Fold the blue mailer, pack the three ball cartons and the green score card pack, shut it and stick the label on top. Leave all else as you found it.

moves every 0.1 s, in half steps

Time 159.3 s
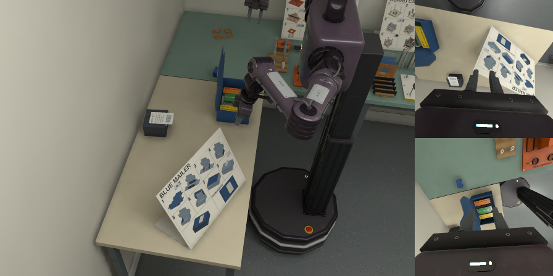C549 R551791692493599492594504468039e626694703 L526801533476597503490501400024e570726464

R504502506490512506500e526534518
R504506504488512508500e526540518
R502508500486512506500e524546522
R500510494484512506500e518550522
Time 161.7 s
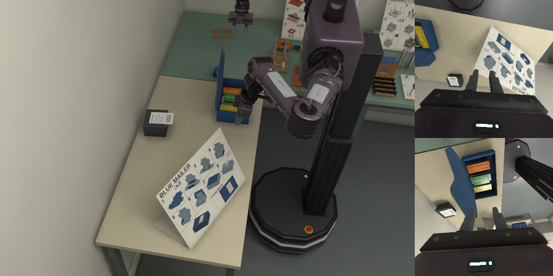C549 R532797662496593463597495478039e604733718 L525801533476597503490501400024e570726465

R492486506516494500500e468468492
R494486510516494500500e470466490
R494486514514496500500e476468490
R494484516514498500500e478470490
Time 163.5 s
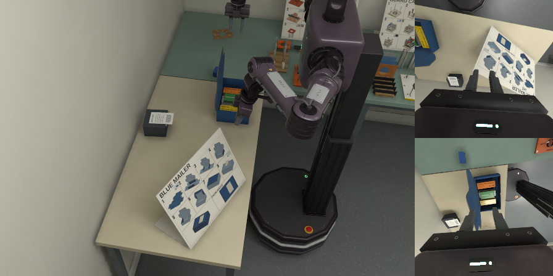C549 R528791670498599486598500481039e595718714 L526801533476597503490501400024e570726465

B492493491
B481482479
B470473468
R518498516 B464468462
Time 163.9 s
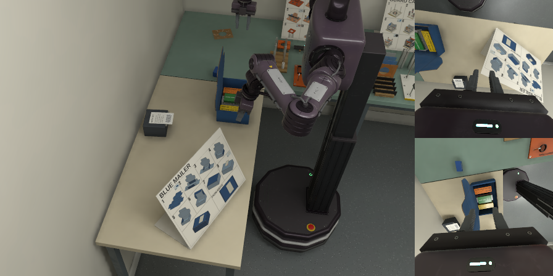C549 R540791680498599487597499476039e612719721 L529802543477597505485501401024e572726474

B464467461
B470472467
B480482478
hold
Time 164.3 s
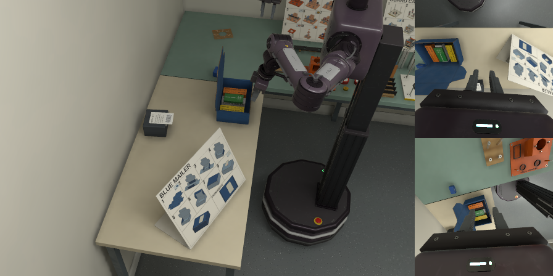C549 R569791702495599486594500466039e639718732 L545800568476597506474499403024e575726490

hold
hold
hold
hold
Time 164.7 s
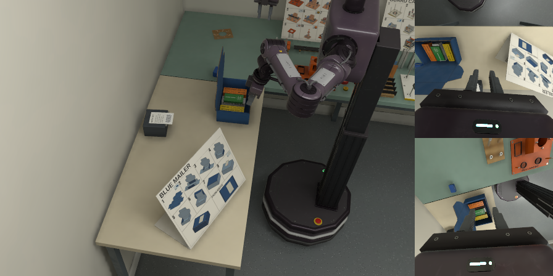C549 R564791698496599488594499466039e638718732 L540802563477597507475501403024e575726490

hold
hold
hold
hold
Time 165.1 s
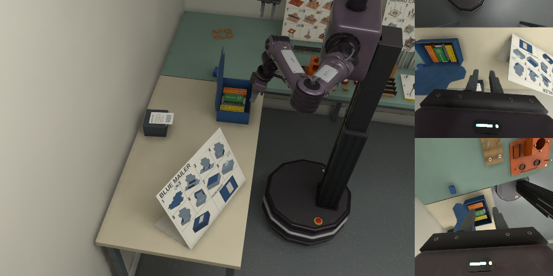C549 R567790701495599487594500466039e639718732 L543800566476597506475500403024e575726490

hold
R478494508502498500500 L478496502500512498516
R460492524502496500500 L460490514498528496500
R434492532502494500500 L438494524496546494500
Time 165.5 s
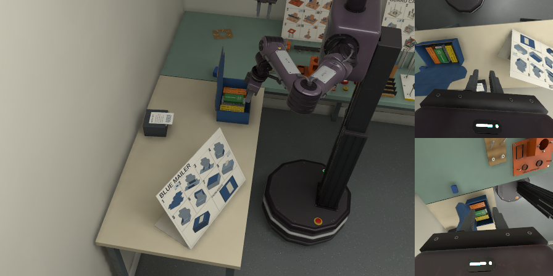C549 R561790702496599488595500468039e635716731 L537800566479597508465500406024e573725492

R414498536504494498500 L422504530492560494500
R412510528506492498500e412472462 L418522534490564494500e440478560
R418524516508492500500 L422540534490566494500e438482572
R428540510506492500500 L430558536490568496500
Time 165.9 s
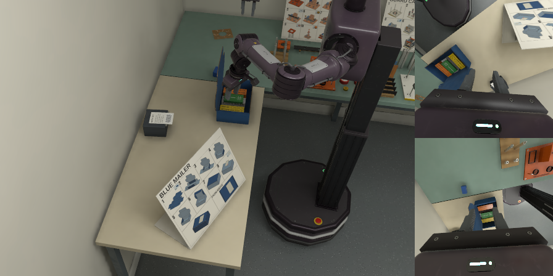C549 R542792708498600491596499473039e617711723 L519805574489599509425498434040e561721504

R436558506506492500500 L442574540490568496500
R440578502506492502500 L450594546490568496500
R442596498506492502500 L456612548490568496500e442534608
R446616492506492500500 L466622546490564498500e450546616
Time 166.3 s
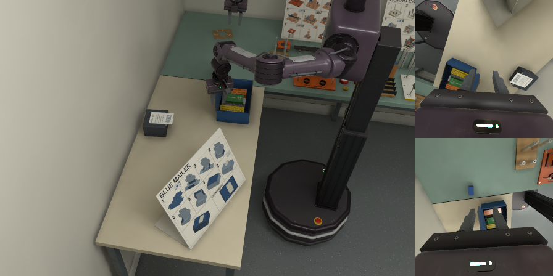C549 R527809709499600495598500479039e600718716 L506826584498600505402499480040e548726525

R452632484506492500500e424584452 L474620542492556498500e464556608
R464638476506492500500e436604452 L488594530494540498500e476558578
R476632472506492500500e446602446 L498558516496524500500e488550548
R488596474 L504526506500512502500e498528522
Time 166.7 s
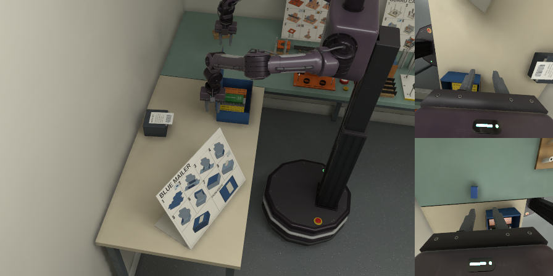C549 R518836706501600498599499485039e586737705 L502845591501600500401501511040e543737541

R498560480502498502500 Le496514508
R504526490
hold
hold
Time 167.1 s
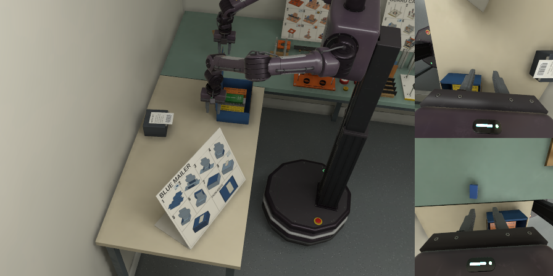C549 R517847702500600500599500487039e584742702 L502847591500600501401500514040e543738541

hold
hold
hold
R504498498 L504498496
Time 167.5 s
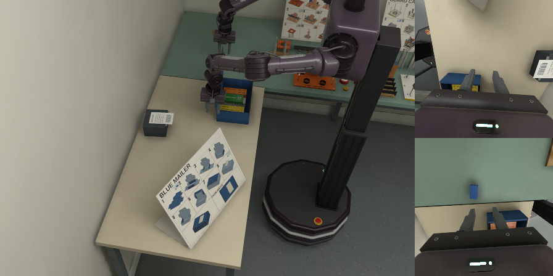C549 R516847702500600500599500487039e584742702 L502847591500600501401500514040e543738541

L506498492
hold
hold
hold
